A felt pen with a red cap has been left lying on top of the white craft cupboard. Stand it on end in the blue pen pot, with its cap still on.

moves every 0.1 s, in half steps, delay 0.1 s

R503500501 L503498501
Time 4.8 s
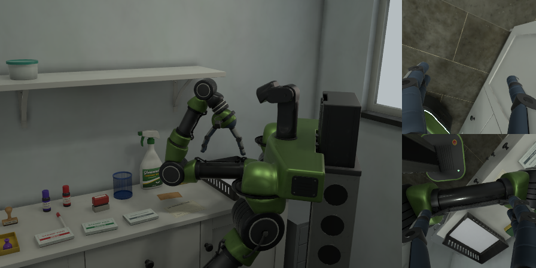C515 R524616620500600500403500526126t500425646i512574647m488574647e479641630 L384769489495600500429496570126t500575645i512426647m488426647e484702493

hold
hold
hold
L500496500
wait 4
R504498500498502501500t500501500i500499500m500499500
R510494494494508502500t500509500i500491500m500491500
R514490484489514502500t500512500i500488500m500488500
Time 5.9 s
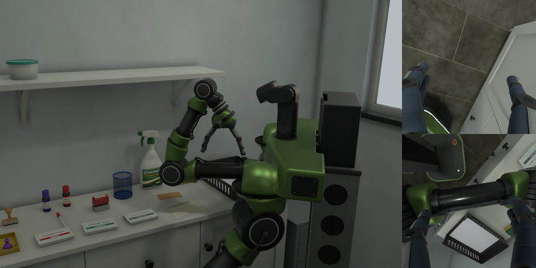C515 R524616619500600500403500526126t500425646i512573647m488573647e479641630 L384769489495600500429496570126t500575645i512426647m488426647e484702493

R514488474484522501500t500511500i500489500m500489500
R509486466479528501500t500510499i500490499m500490499
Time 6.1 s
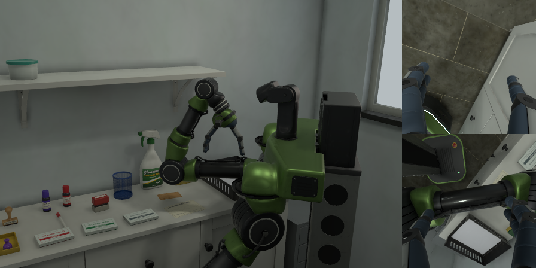C515 R525615618499600496405500531112t500435646i512563647m488563647e480639633 L384769489495600500429496570126t500575645i512426647m488426647e484702493

R498484461475534502500t500511500i500489500m500489500
R490484459473538503500t500511500i500489500m500489500
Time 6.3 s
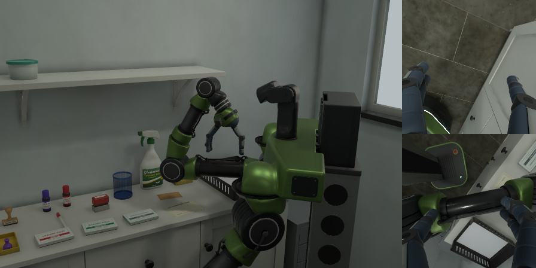C515 R526614615499600492407502537103t500439646i512559647m488559647e480639634 L384769489495600500429496570126t500575645i512426647m488426647e484702493

R480484461473540503500t500512500i500488500m500488500
R471486462474540505500t500511497i500489496m500489496
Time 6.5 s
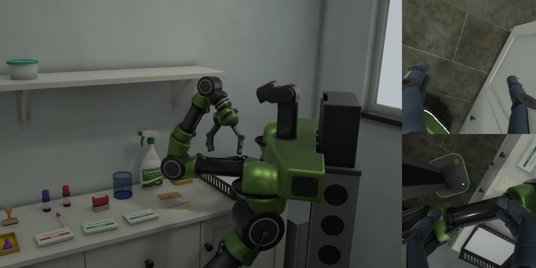C515 R525613611497599484412505547089t500446646i512552647m488552647e481638638 L384769489495600500429496570126t500575645i512426647m488426647e484702493

R462486463474540505500t500511492i500489491m500489491
R453486464474540505500t500513486i500487485m500487485
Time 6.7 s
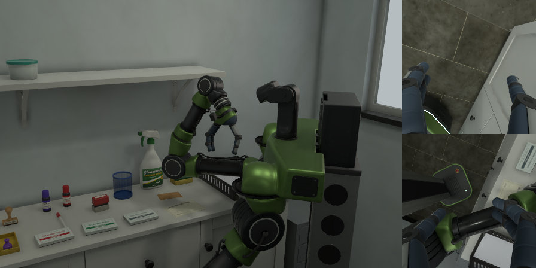C515 R522612608494597478418508557075t500453645i512545646m488545646e482638640 L384769489495600500429496570126t500575645i512426647m488426647e484702493

R445488466474540505500t500512487i500488488m500488488
R437488469476540503500t500511491i500489492m500489492
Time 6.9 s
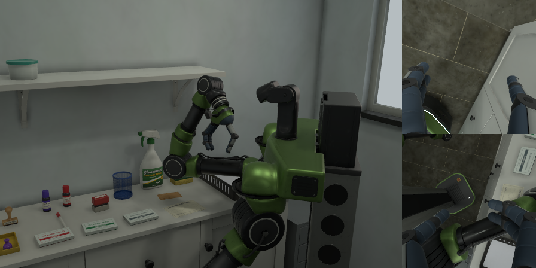C515 R517610603488595470427512568054t500464636i512534635m488534635e483640643 L384769489495600500429496570126t500575645i512426647m488426647e484702493

R431490471476540503500t500510496i500490497m500490497
R425492472475540502500t500509499i500494499m500494499
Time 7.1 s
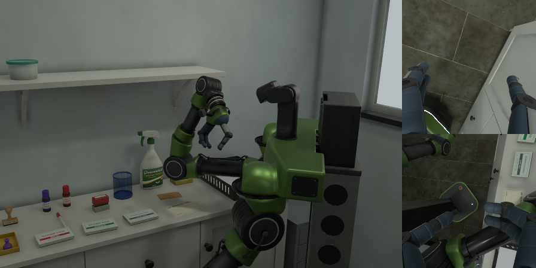C515 R513609601485593466434516573044t500469631i512529632m488529632e483641643 L384769489495600500429496570126t500575645i512426647m488426647e484702493

R418492472475540502500t500506500i500495500m500495500
R410492475475540502500t500502499i500498500m500498500
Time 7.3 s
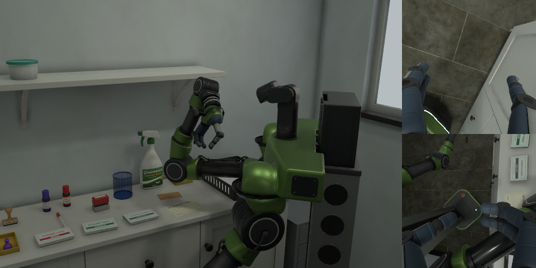C515 R506609598480590462443521579033t500474630i512524631m488524631e483643643 L384769489495600500429496570126t500575645i512426647m488426647e484702493

R404492476475542502500t500507496i500494498m500494498
R396494479477542501500t500503499i500499500m500499500
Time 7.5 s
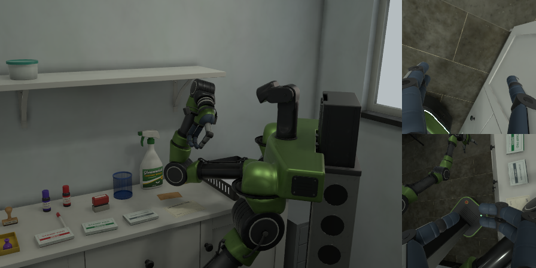C515 R496608595474587457455529585028t500477629i512522631m488522631e483648641 L384769489495600500429496570126t500575645i512426647m488426647e484702493

R387496480478542500500t500505498i500497499m500497499
R381496481480542499500t500497502i500501501m500501501
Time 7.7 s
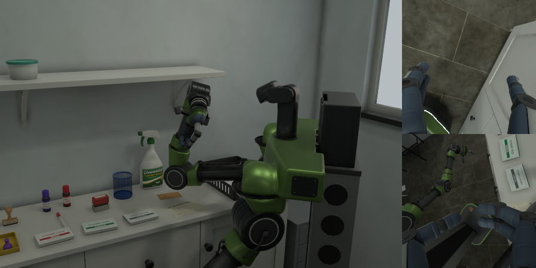C515 R486607594469584455467535588023t500481628i512520630m488520630e483652638 L384769489495600500429496570126t500575645i512426647m488426647e484702493

R377498482484544498500
R373500484486544497500
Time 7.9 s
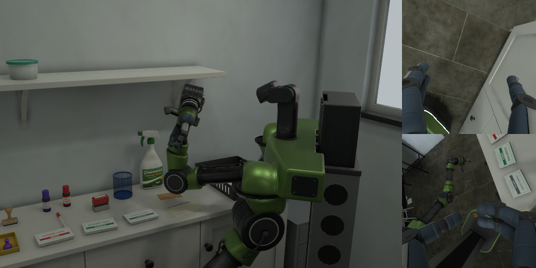C515 R475607592464581454478540589023t500480628i512520630m488520630e483654635 L384769489495600500429496570126t500575645i512426647m488426647e484703493

R370504486490542495500
R369510489493542493500
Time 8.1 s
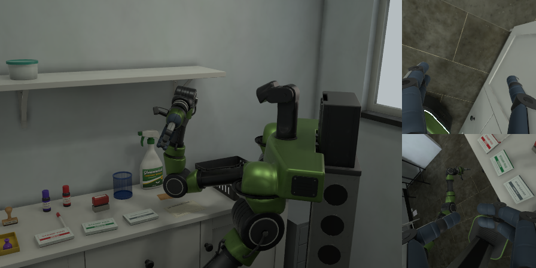C515 R464607590459580456491544589026t500478629i512521631m488521631e482656630 L384769489495600500429496570126t500575645i512426647m488426647e484703493

R370518493498542489500
R372526497502542489500
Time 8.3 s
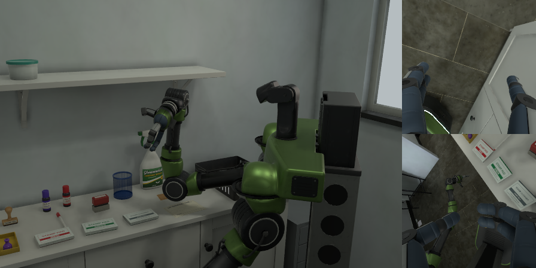C515 R455608590457580459500546589026t500478629i512521631m488521631e482656628 L384769489495600500429496570126t500575645i512426647m488426647e484703493

R375534502504542488500
R377542508507542486500
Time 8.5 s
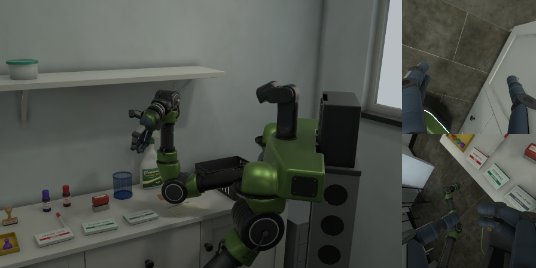C515 R440611590456583466516545588026t500478629i512521631m488521631e481657621 L384769489495600500429496570126t500575645i512426647m488426647e484703493

R382552516508542483500
R385560521510540482500
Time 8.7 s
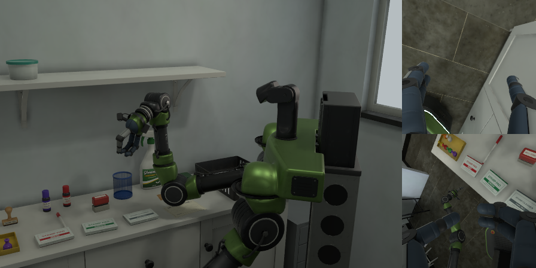C515 R432613590456585471526543587026t500478629i512521631m488521631e481657620 L384769489495600500429496570126t500575645i512426647m488426647e484703493

R391568530510538482500
R397574535510536482500
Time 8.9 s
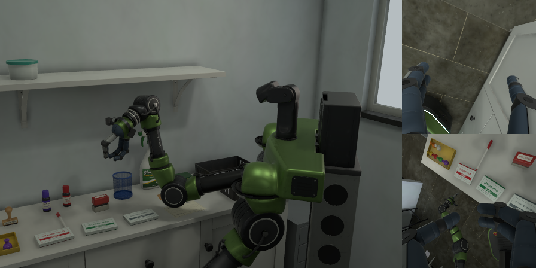C515 R419620593459589481542537583026t500478629i512521631m488521631e481657616 L384769489495600500429496570126t500575645i512426647m488426647e484703493

R403578541508536483500
R408582545506534484500
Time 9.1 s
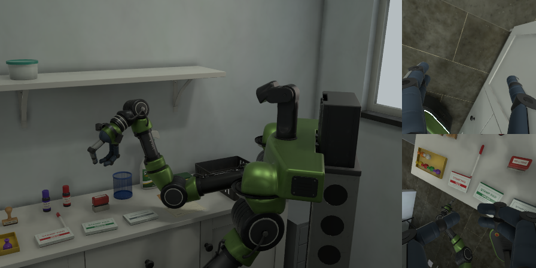C515 R410627596463592488553532579026t500478629i512521631m488521631e481657615 L384769489495600500429496570126t500575645i512426647m488426647e484703493

R413588546504532483500
R415590550502530484500
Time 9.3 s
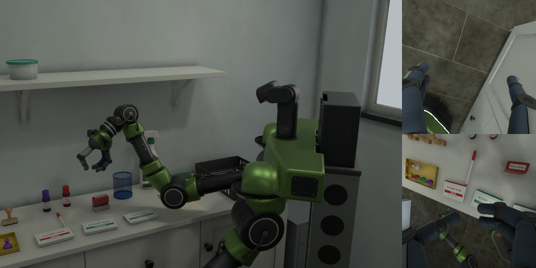C515 R404632599466594492560529575026t500478629i512521631m488521631e481657615 L384769489495600500429496570126t500575645i512426647m488426647e484703493

R419594552500530488500
R425594553500530488500
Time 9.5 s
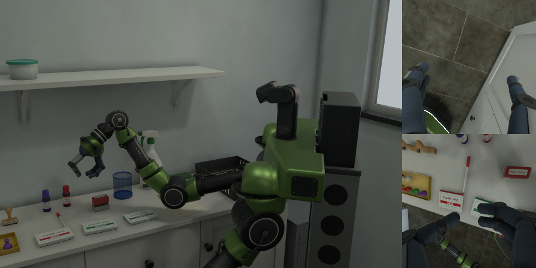C515 R396641603471596495568524569026t500478629i512521631m488521631e481657615 L384769489495600500429496570126t500575645i512426647m488426647e484703493

R434590552499528491500
R442582547499524491500
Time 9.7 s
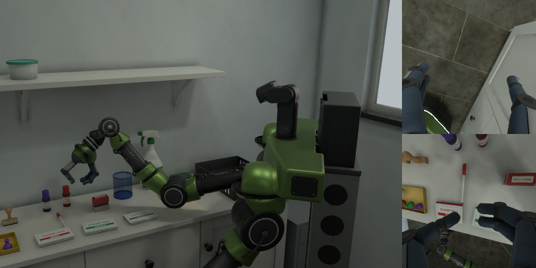C515 R389649608474597498575522562026t500478629i512521631m488521631e481657616 L384769489495600500429496570126t500575645i512426647m488426647e484703493

R454568539500520496500
R465554530498516497500
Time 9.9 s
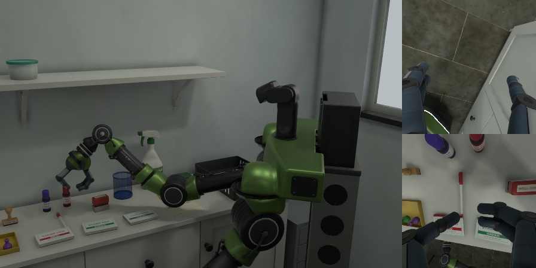C515 R384657612478597500581519556026t500478629i512521631m488521631e481657617 L384769489495600500429496570126t500575645i512426647m488426647e484703493

R480532517
R494514509
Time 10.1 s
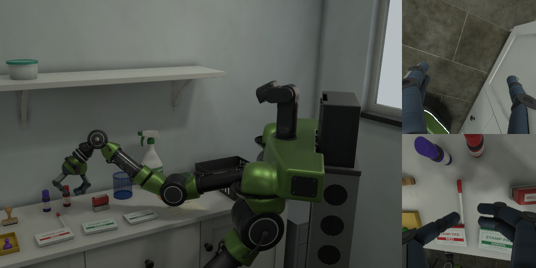C515 R380663616479598500584518551026t500478629i512521631m488521631e480656618 L384769489495600500429496570126t500575645i512426647m488426647e484703493

hold
hold
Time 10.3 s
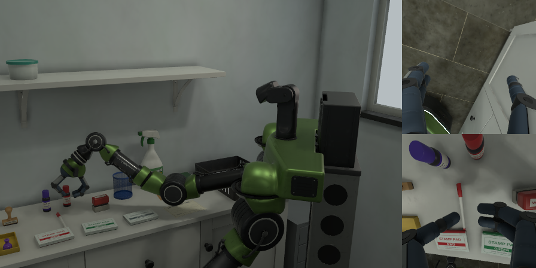C515 R379664616479598500585518550026t500478629i512521631m488521631e480656619 L384769489495600500429496570126t500575645i512426647m488426647e484703493

hold
hold
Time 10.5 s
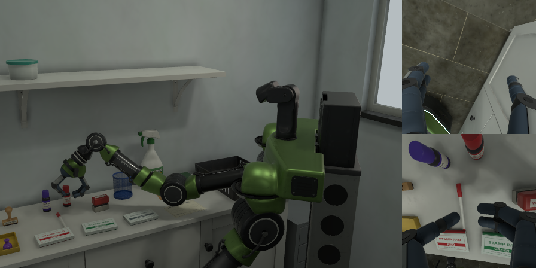C515 R379664616479598500585518550026t500478629i512521631m488521631e480656619 L384769489495600500429496570126t500575645i512426647m488426647e484703493

hold
hold
R504496502
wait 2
R487510501
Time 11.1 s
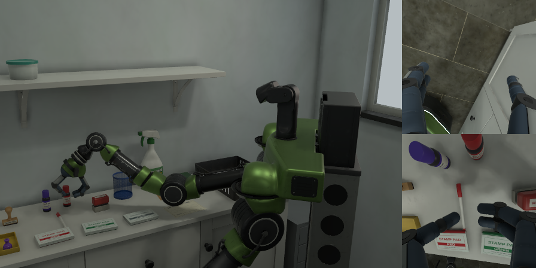C515 R379664616479598500585518550026t500478629i512521631m488521631e480656619 L384769489495600500429496570126t500575645i512426647m488426647e484703493

R469526503498500501500
R453544504497500502500
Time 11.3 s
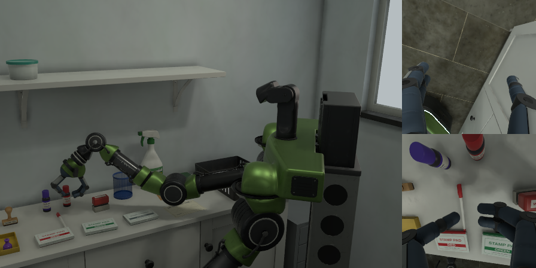C515 R377666616479598500585518550026t500478629i512521631m488521631e480654619 L384769489495600500429496570126t500575645i512426647m488426647e484703493

R450556504496498505500
R457560504494498506500
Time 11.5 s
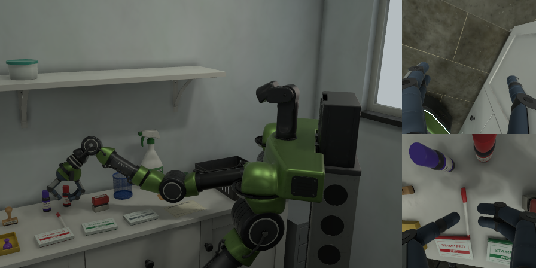C515 R372670617478598499584519550026t500478629i512521631m488521631e479651619 L384769489495600500429496570126t500575645i512426647m488426647e484703493

R471564502494498506500
R485558503
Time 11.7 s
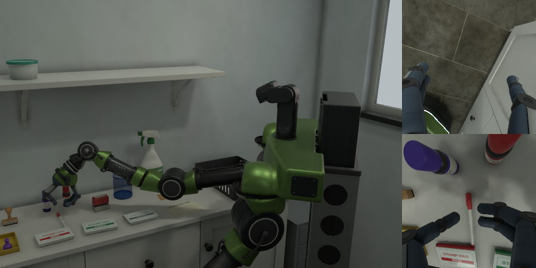C515 R369676617477597497584521550026t500478629i512521631m488521631e479650620 L384769489495600500429496570126t500575645i512426647m488426647e484703493

R497552502
R501538502499500503500
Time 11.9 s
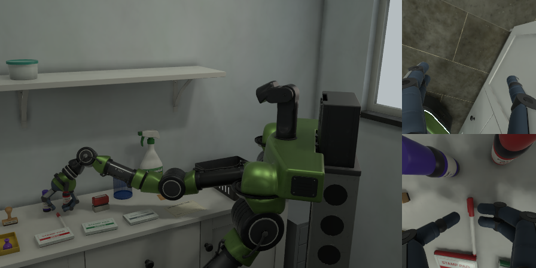C515 R368680617477597496583522550026t500478629i512521631m488521631e479651620 L384769489495600500429496570126t500575645i512426647m488426647e484703493

R503528501
R503516501
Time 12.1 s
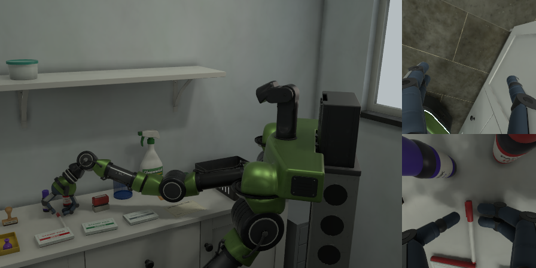C515 R368684617476597496583523550026t500478629i512521631m488521631e480654620 L384769489495600500429496570126t500575645i512426647m488426647e484703493

hold
hold
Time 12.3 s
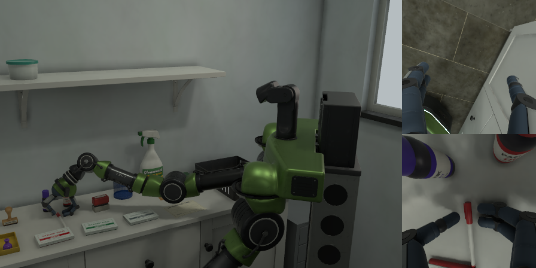C515 R368685617475597496583523550026t500478629i512521631m488520630e480654620 L384769489495600500429496570126t500575645i512426647m488426647e484703493

Rt500504500i500496500m500497501
Rt500505500i500495500m500496501
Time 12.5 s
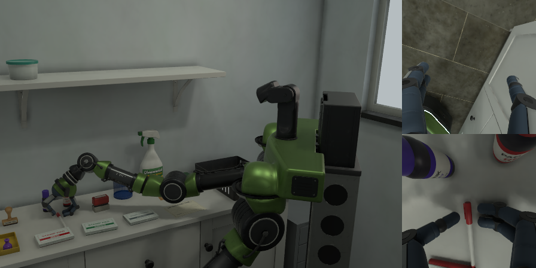C515 R368685617476597496583523550026t500478629i512521631m488520629e480654620 L384769489495600500429496570126t500575645i512426647m488426647e484703493

Rt500505500i500495500 L501498502
Rt500505500i500495500m500496501
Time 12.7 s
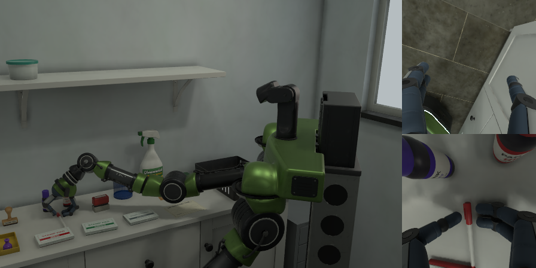C515 R368685617476597496583523550018t500482629i512517631m488517630e480654620 L384769489495600500429496570126t500575645i512426647m488426647e484703493

Rt500505500i500495500m500496501
Rt500505500i500495500m500496501
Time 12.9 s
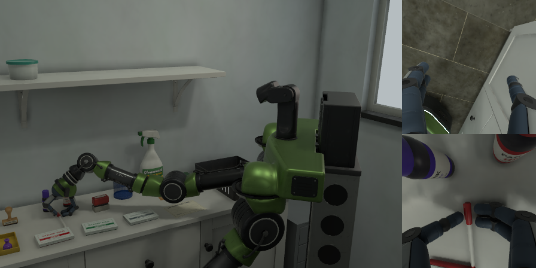C515 R368685617476597496583523550013t500485629i512514631m488515630e480654620 L384769489495600500429496570126t500575645i512426647m488426647e484703493

Rt500505500i500495500m500496501
Rt500505500i500495500m500496500
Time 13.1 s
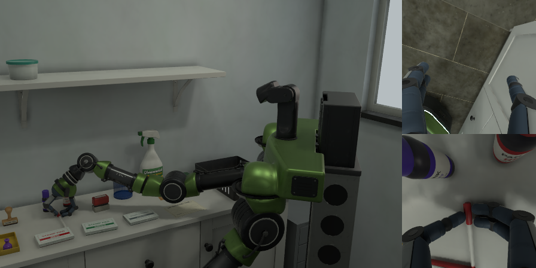C515 R368685617476597496583523550007t500488629i512511631m488513630e480654620 L384769489495600500429496570126t500575645i512426647m488426647e484703493

Rt500505500i500495500m500495500
Rt500499500i500500499m500495500
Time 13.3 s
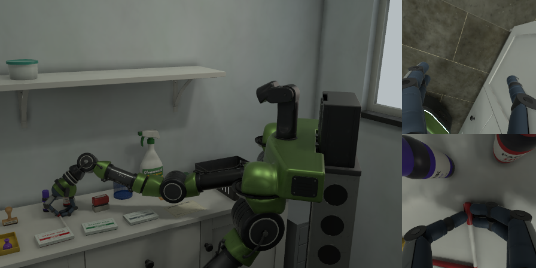C515 R368685617476597496583523550004t500490630i512510631m488511630e480654620 L384769489495600500429496570126t500575645i512426647m488426647e484703493

Rt500501499i500498499m500499500
Rt500504497i500497497m500499498
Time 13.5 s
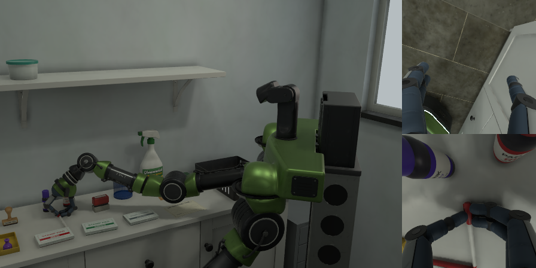C515 R367685617476597496583523550004t500489630i512510631m488510631e480654620 L384769489495600500429496570126t500575645i512426647m488426647e484703493

Ri500497499m500500499
hold
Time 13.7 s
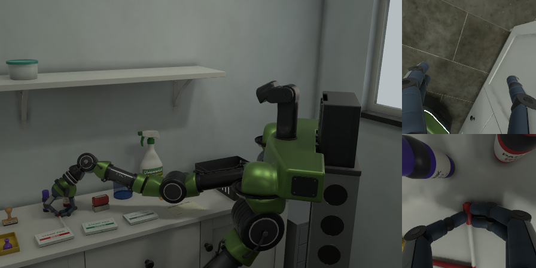C515 R367685617476597496583523550003t500490629i512510631m488510630e480654620 L384769489495600500429496570126t500575645i512426647m488426647e484703493

Rt500505498i500496498m500499500
Ri500495497m500498499
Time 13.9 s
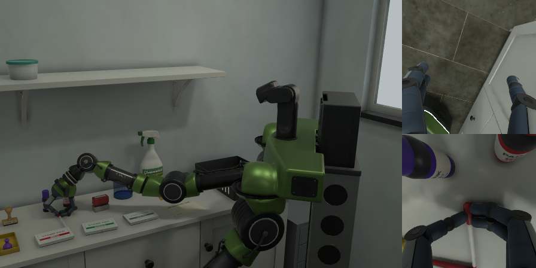C515 R367685617475597496583523550003t500490629i512510631m488510630e480654620 L384769489495600500429496570126t500575645i512426647m488426647e484703493

Rt500505497
hold
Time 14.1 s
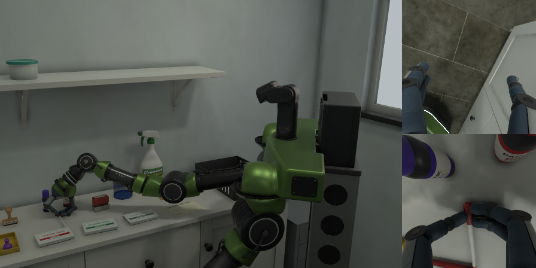C515 R367685617475597496583523550003t500490629i512510631m488510630e480654620 L384769489495600500429496570126t500575645i512426647m488426647e484703493

Rt500506496i500494497m500497499
hold
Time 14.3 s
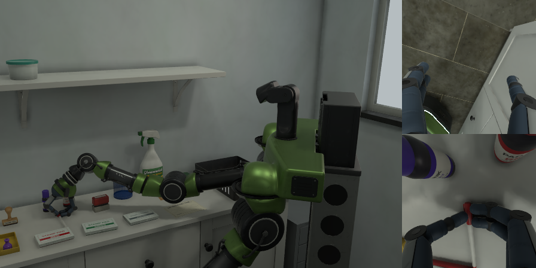C515 R367685617475597496583523550003t500490629i512510631m488510630e480654620 L384769489495600500429496570126t500575645i512426647m488426647e484703493

R506500501t500507495i500493496m500496498
R506498501
R506494501
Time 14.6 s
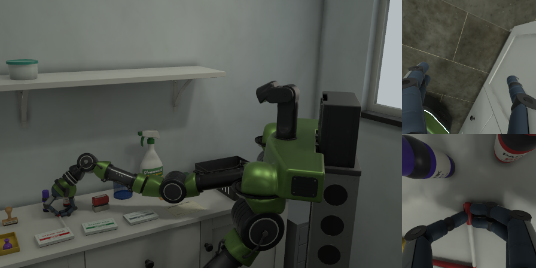C515 R367685617476597496583523550003t500490629i512510631m488510630e480654620 L384769489495600500429496570126t500575645i512426647m488426647e484703493

R503492501
R503492501
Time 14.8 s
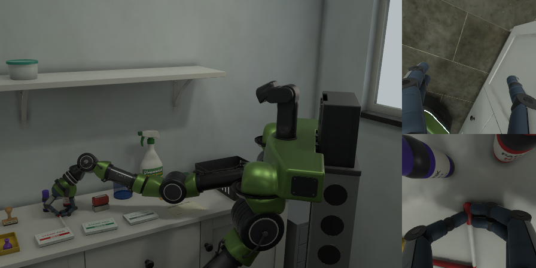C515 R368685617476597496583523550003t500490629i512510631m488510630e480654620 L384769489495600500429496570126t500575645i512426647m488426647e484703493

hold
hold
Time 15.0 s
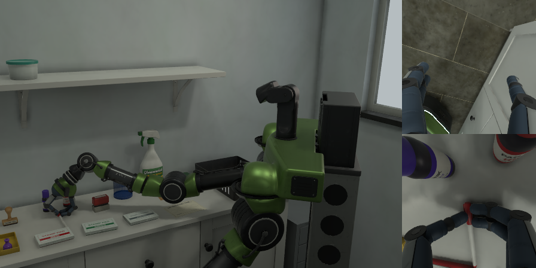C515 R368684617476597496583523550003t500490629i512510631m488510630e480654620 L384769489495600500429496570126t500575645i512426647m488426647e484703493

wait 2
R503492501 L503494501
R503484501e498478501 L503484501e497484499
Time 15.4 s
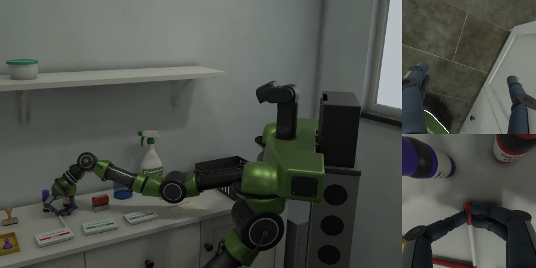C515 R368684617476597496583523550003t500490629i512510631m488510630e480654620 L384769489495600500429496570126t500575645i512426647m488426647e484703493

R503470501e498466501 L503472501e497470499
R506458501e498452501 L500458500e496454500
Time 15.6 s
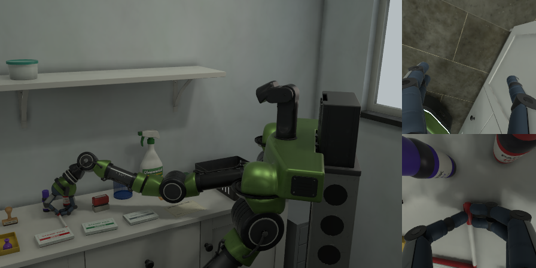C515 R367683617476597496583523550003t500490629i512510631m488510630e480653620 L384769489495600500429496570126t500575645i512426647m488426647e484702493

R506448501e498444501 L501446502e496448500
R504438502e497436502 L501436502e497446499
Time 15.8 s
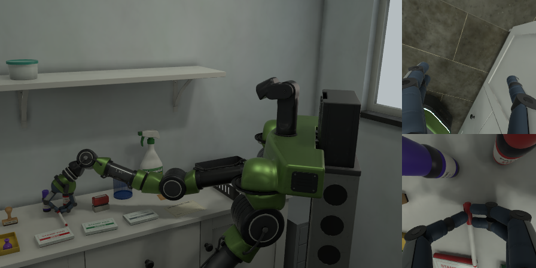C515 R368679617476597496583523550003t500490629i512510631m488510630e480648620 L384765489495600500429496570126t500575645i512426647m488426647e484697493

R503436501e497436502 L503434501e498446501
R503440501e498438501 L503440501e497446499
